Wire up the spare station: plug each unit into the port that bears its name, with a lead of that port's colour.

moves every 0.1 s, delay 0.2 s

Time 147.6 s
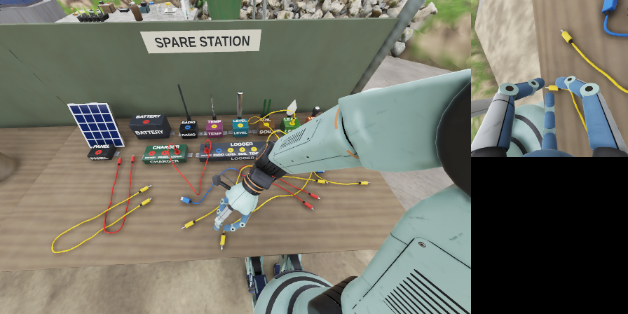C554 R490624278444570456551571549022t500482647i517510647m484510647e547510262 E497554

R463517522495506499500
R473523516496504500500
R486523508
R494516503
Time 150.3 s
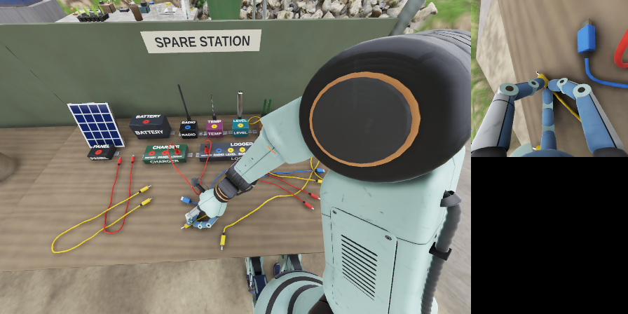C554 R467642282437569465561572534007t500482647i508501644m492501644e533520277 E497554

R500500500
hold
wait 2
R501484501
R503468504501500500500
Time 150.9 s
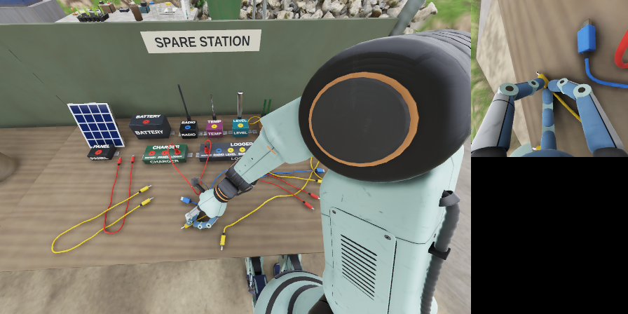C554 R467642282437569465561572534007t500482647i508502644m491501644e533520277 E497554

R508457508508498503500
R512454512515496507500
R515457516521495509500
R518463519525494508500
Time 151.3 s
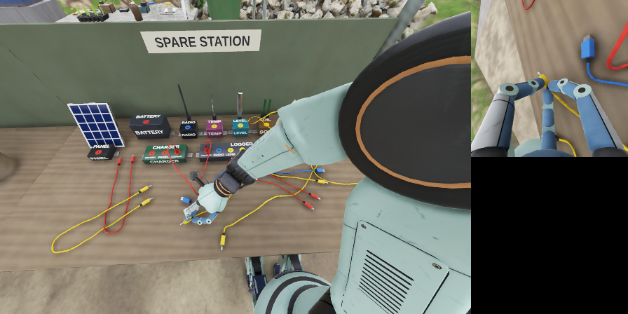C554 R468630284436570468559571538007t500482647i508502644m491502644e539513268 E497554

R520467522528494507500
R521472523528494505500
R523476525529493503500
R524478527529493501500
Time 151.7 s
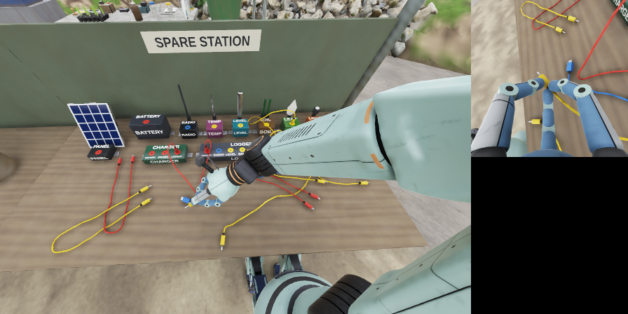C554 R476613293429570488546559566007t500482647i508502644m491502644e551506251 E497554

R524481528529493499500
R524485528529493497500
R524487529529492495500
R524489529527491492500
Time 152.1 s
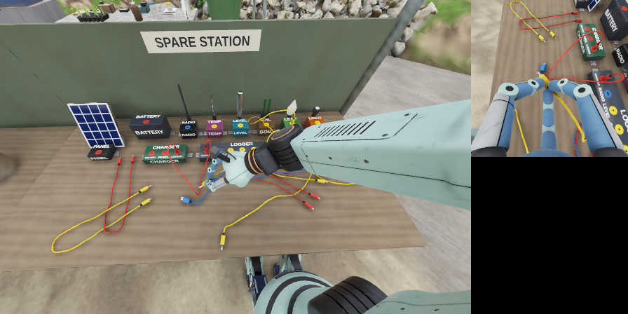C554 R486604305428568510537526589007t500482647i508502644m491502644e556504239 E497554

R524492529526491490500
R524494530526491490500
R524496531525490488500
R523498530524489486500
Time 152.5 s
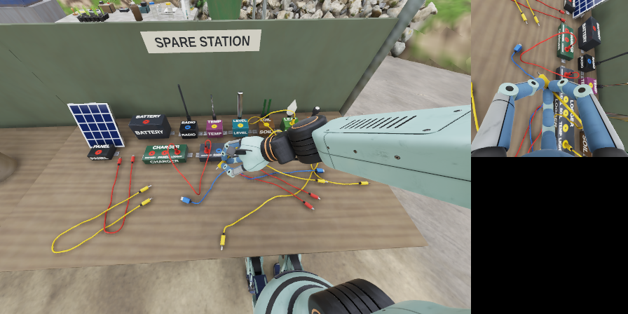C554 R496599318432568528524484596007t500482647i508502644m491502644e556503234 E497554

R523501529523489485500
R523503529522488484500
R523506530521487482500
R521508530520487482500
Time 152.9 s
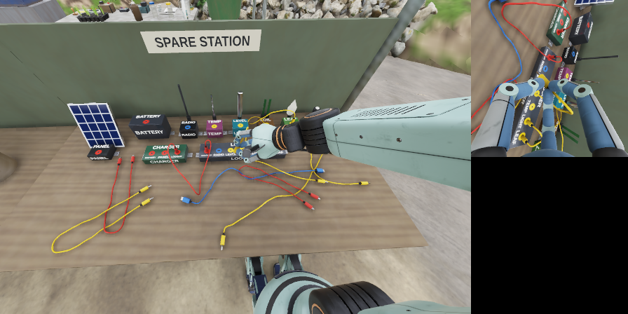C554 R507598332439567542502449586007t500482647i508502644m491502644e555504237 E497554

R520513528518486482500
R520518528516486482500
R518527526512488484500
R515533522507492488500
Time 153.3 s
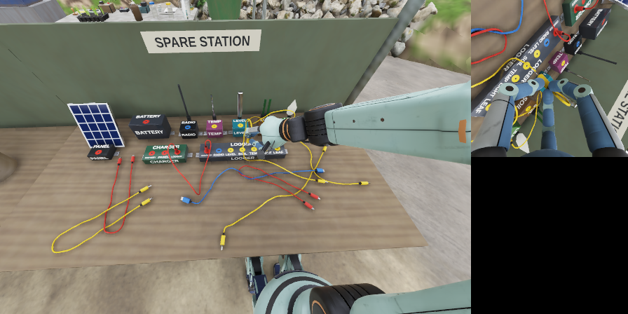C554 R517602345447569550470430564007t500482647i508502644m491502644e553505246 E497554

R509533514504496494500
R504528507
R502517502
R501508500
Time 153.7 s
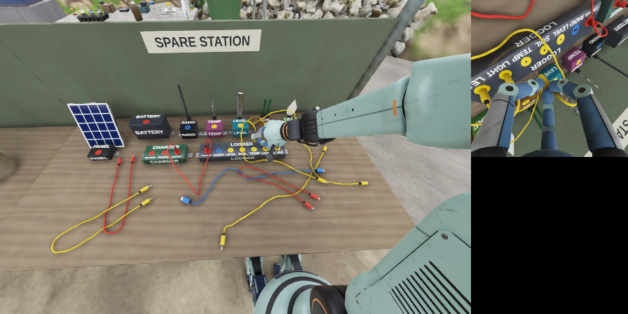C554 R523615354452571551449430550007t500482647i508502644m491502644e553509260 E497554

hold
hold
hold
R500503499
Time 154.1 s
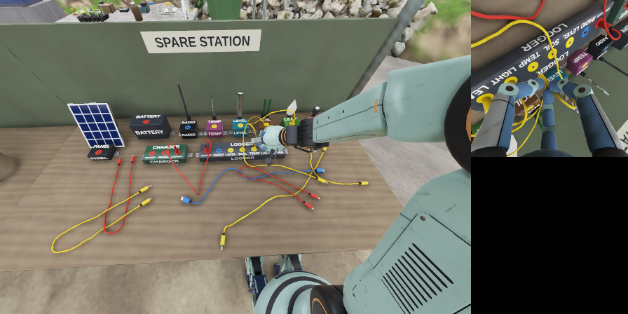C554 R523620354452571551449430550007t500482647i508503644m491502644e553510264 E497554

R500506499500500499500
R500507498
R499507498
R499506500
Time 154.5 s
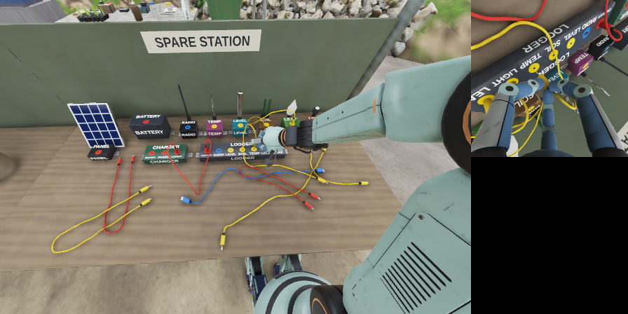C554 R524621354453571552449430550007t500482647i508503644m491502644e553511265 E497554

R499506503
R499505505
R499505504
R500507501
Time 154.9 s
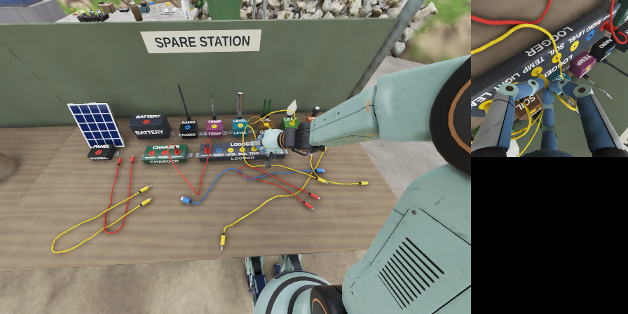C554 R523624354453572551449430550007t500482647i508503644m491502644e553512267 E497554

R501508499
R502507498
R501506499
Ri490492494m511493494
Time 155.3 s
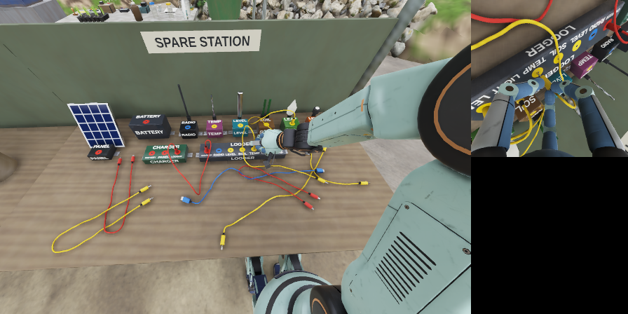C554 R523626355453571552449430550011t500482647i507508644m491507645e553512269 E497554

hold
hold
R499498501
R498491503i491492494
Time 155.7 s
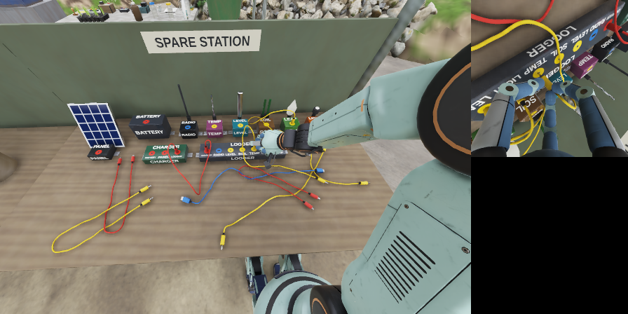C554 R523626355452571552449430549012t500482647i507509644m490508645e553513269 E497554

R498488503
R498488502
R499493501
hold
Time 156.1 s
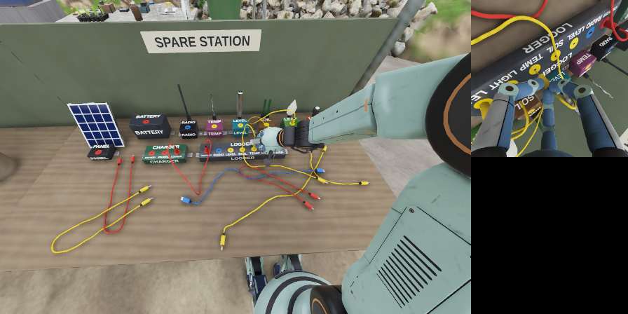C554 R523623356453572552449430550008t500482647i508503644m491502644e553512267 E497554

R500500501
hold
hold
hold
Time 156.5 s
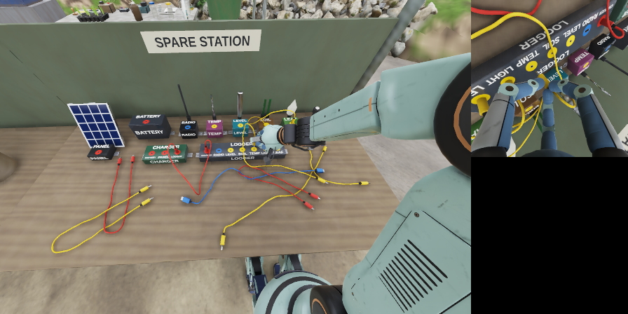C554 R523621356453572552449430550007t500482647i508503644m491502644e553511266 E497554

R501502497502499502500
R502504494504500503500
R503505493505500503500
R503504494505500503500
R502504499
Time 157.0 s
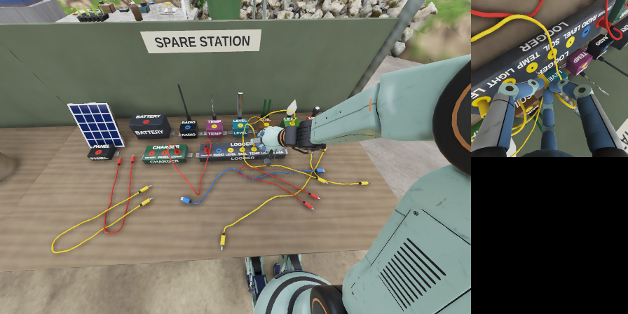C554 R523622355451569553450428548007t500482647i508503644m491502644e553511266 E497554

R500505503
R499505506
R499505505
R500506501
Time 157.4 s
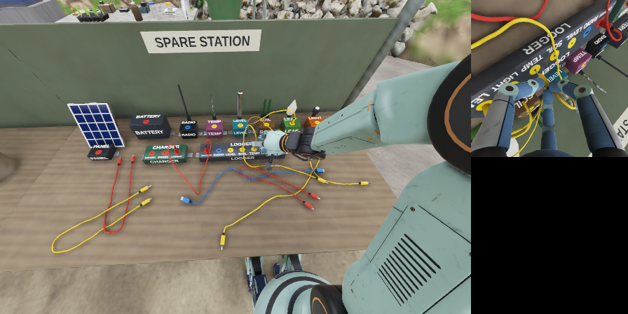C554 R524623354449565556452424545007t500482647i508503644m491502644e554512268 E497554

R501507498
R502505498
hold
hold
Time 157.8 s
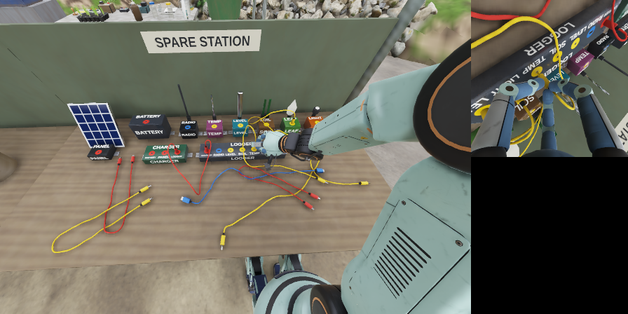C554 R523626355449565556452424545008t500482647i508503644m491502644e554513271 E497554

hold
R500506500
R501510499
R502512498
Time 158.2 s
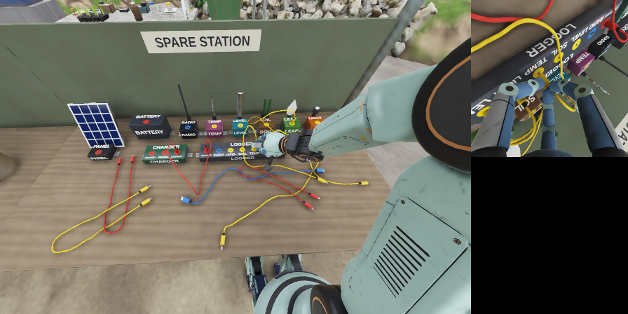C554 R524626355449565556452424545008t500482647i508503644m491502644e554513271 E497554

R502514498
R502514499
R503515498
R502514499
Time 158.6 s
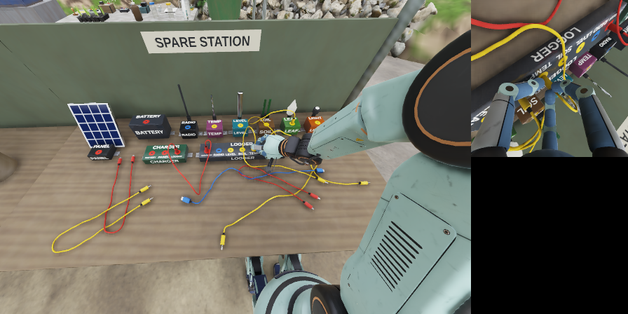C554 R524629355449565557452424544011t500482647i508508645m492507645e554515274 E497554

hold
hold
R498505502
R497499503
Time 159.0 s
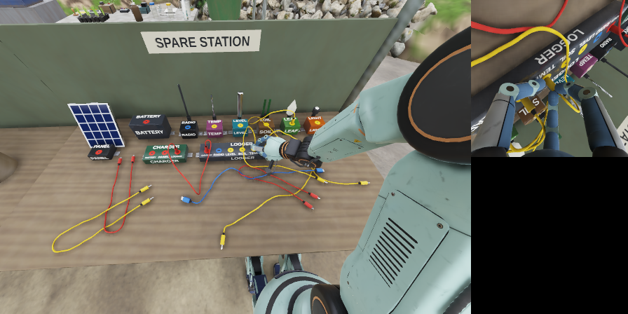C554 R525631354448564557453423543016t500484646i508514645m492513645e554515275 E497554

R496496503
R497495502
R498496501
R499498501500500500500
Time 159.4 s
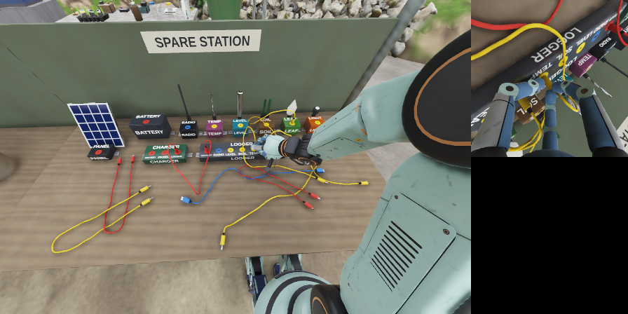C554 R524629354449565556452424544010t500482646i508507644m491506644e554514273 E497554

Ri490498495m510499495
R500500500
Ri509506503m492508503
R501499499i510508503m491509503
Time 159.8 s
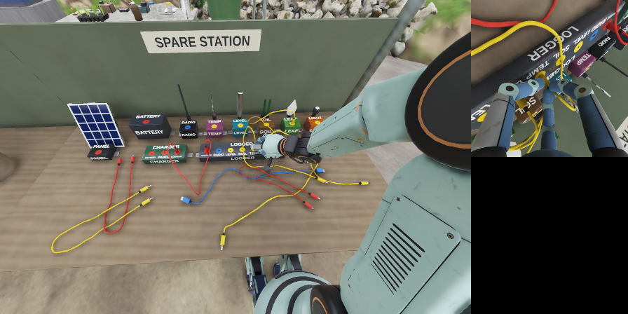C554 R523628355449565556452424544007t500482647i508503644m491502644e554514272 E497554

R502497497i511508503m490510503
R509489490i504503501m496503501
R516478483i500499500m500499500
R519468480499498501500
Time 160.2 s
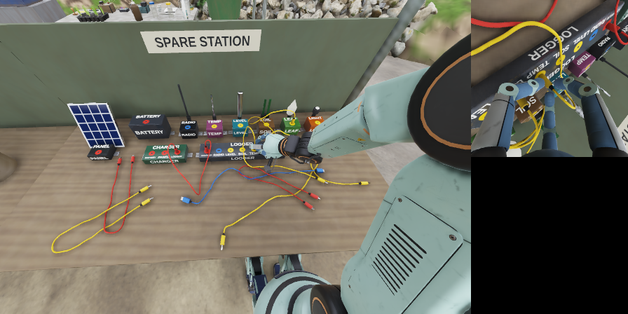C554 R524627354449565556452424544021t500482647i516510646m484510647e554514271 E497554

R517464481497494501500i498499500
R514468487494490499500
R512473492490486497500m501500500
R511479496486484493500
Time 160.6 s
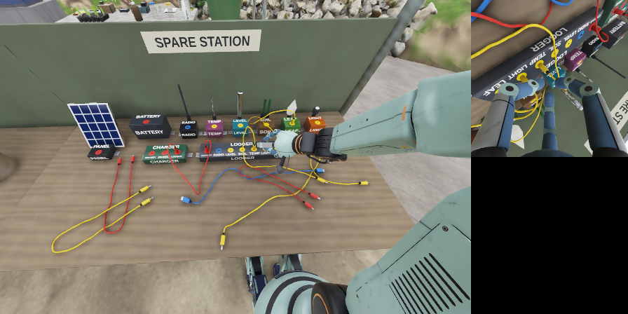C554 R531615347446565554452424544021t500482647i516509646m484509647e555508258 E497554

R511483497484484488500
R512487497483486484500
R514491496483488480500
R516494496483491477500
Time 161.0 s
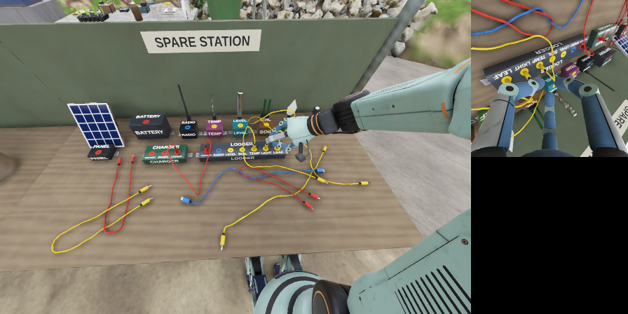C554 R536605343445578529435438544020t500482647i516509647m484509647e555507255 E497554

R517497496484493474500
R518500495485496472500
R521503494486498470500
R523508493487500469500
